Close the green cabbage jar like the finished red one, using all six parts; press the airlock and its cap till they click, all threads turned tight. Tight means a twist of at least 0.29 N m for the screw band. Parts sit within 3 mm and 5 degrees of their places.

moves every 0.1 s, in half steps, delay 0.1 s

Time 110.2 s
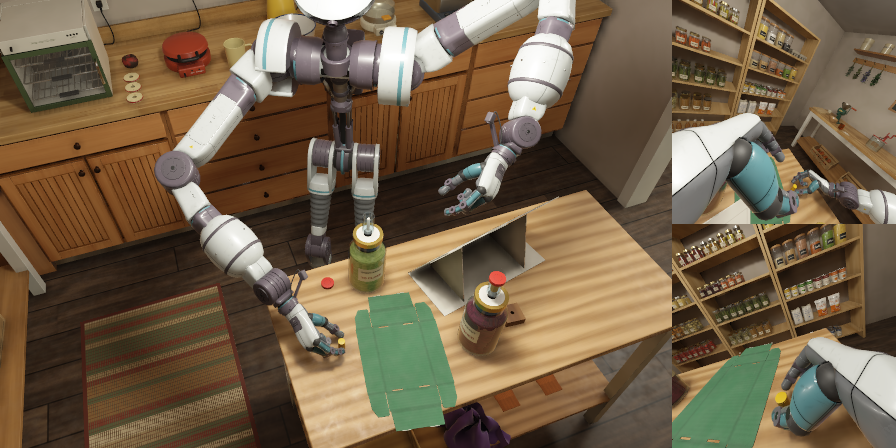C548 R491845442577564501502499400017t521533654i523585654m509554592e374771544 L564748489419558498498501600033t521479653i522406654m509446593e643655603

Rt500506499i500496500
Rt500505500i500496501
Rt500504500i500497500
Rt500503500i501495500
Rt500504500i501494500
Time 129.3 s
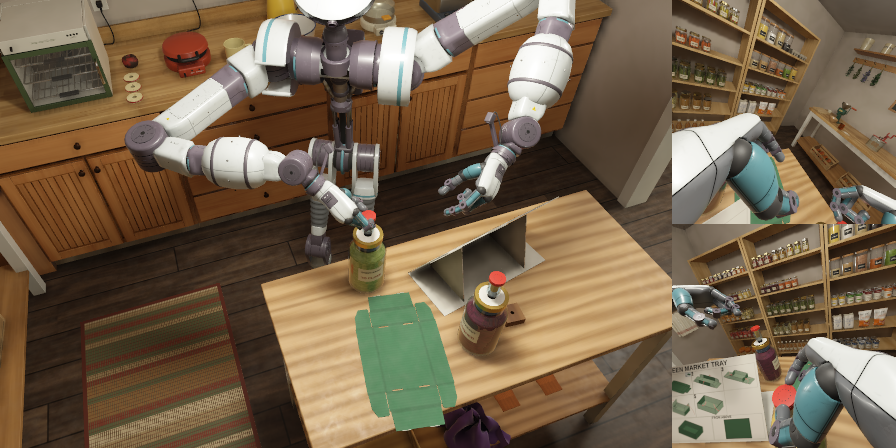C548 R515780503567571520530498405021t524529634i526584635m509556579e359748550 L564748489419558498498501600033t521479653i522406654m509446593e643655603

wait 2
R503504499t500503499i501496499
R503506499t500499500i500499500
Ri500501500
hold
Rt500499500i500502500
R498500499i500501500
R484486495t499496500i499504500
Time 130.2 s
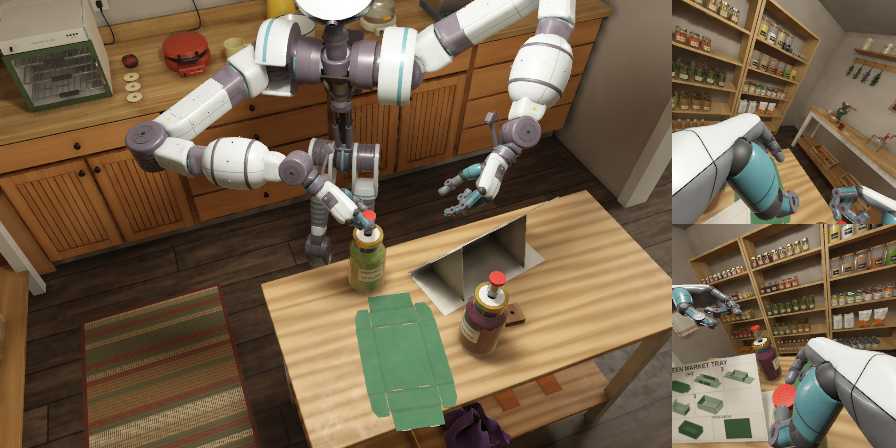C548 R515780503567571520530498405023t525528634i526586635m509556579e359749550 L564748489419558498498501600033t521479653i522406654m509446593e643655603

R469468490t498492503i498508501m500499505
R449444484t497492507i498510506m500498509
R436430481t497496505i498507506m500498509
R432424480t499499502m500500508
R436430481t500500501m500501505e463444540
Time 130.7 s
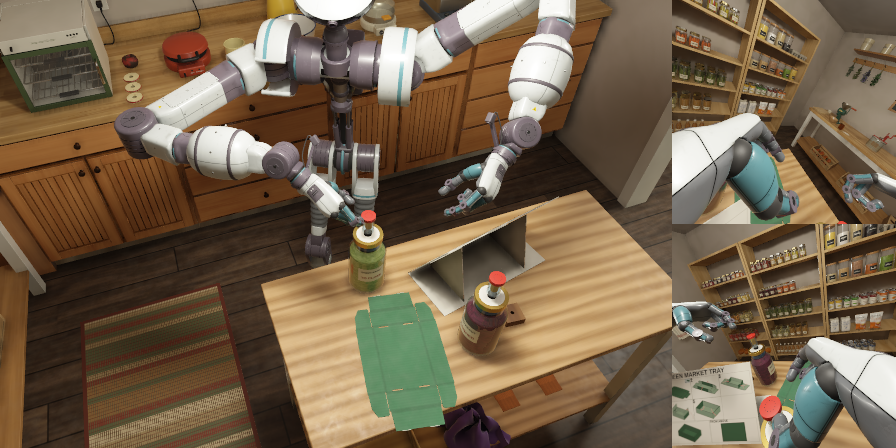C548 R504768499568571520530498405036t522519640i523597641m509554588e353740555 L564748489418558498498501600033t521479653i522406654m509446593e643655603

R450444485m500501504e472456532
R465460487
R483482494t501500500
hold
R500500500
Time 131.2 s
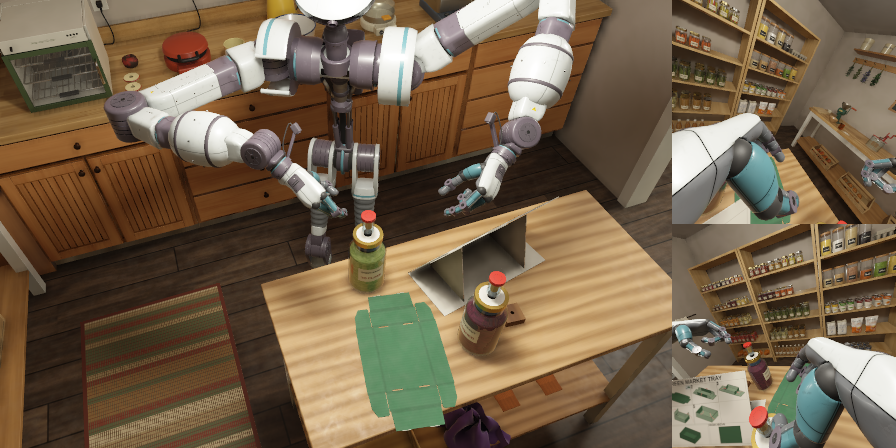C548 R494757497568571520530498405036t523519640i523597641m509555592e346731563 L564748489418558498498501600033t521479653i522406654m509446593e643655603

hold
hold
hold
hold
hold
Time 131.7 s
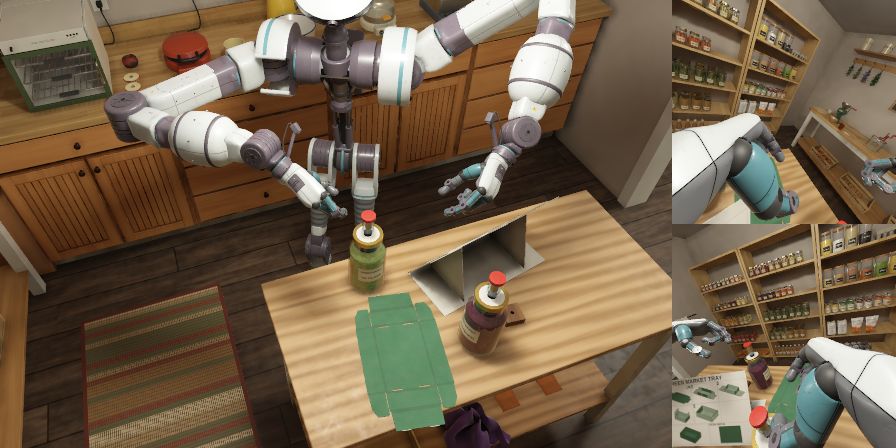C548 R494757497568571520530498405036t523519640i523597641m509555592e346731563 L564748489419558498498501600033t521479653i522406654m509446593e643655603

hold
hold
hold
hold
hold
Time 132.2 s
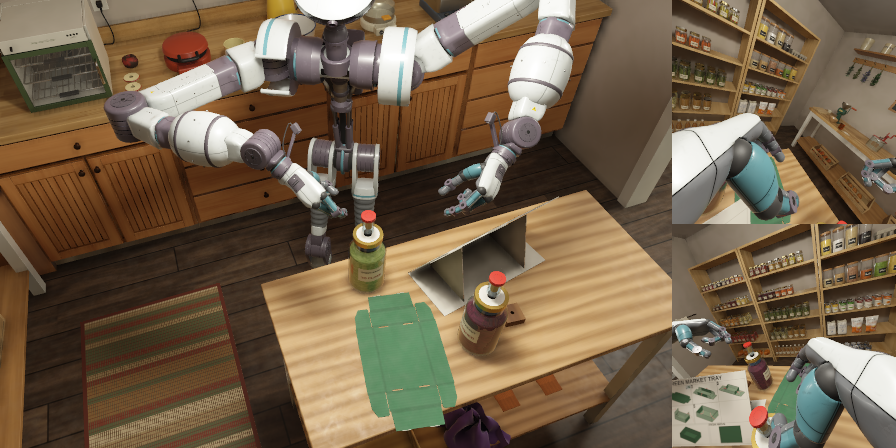C548 R494757497568571520530498405036t523519640i523597641m509555592e346731563 L564748489419558498498501600033t521479653i522406654m509446593e643655603

done
